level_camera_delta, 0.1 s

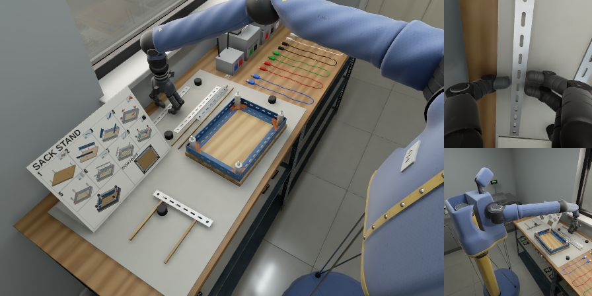R -265 979 1046, 0 100 0, 88 0 -47, 26, tips 0 -25 158, 15 24 160, -15 23 160. Base. Camera 987, -2 77 64, 100 2 0

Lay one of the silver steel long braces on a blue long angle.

R499501500500500500492t500504500i500495500m500495500 B500500500
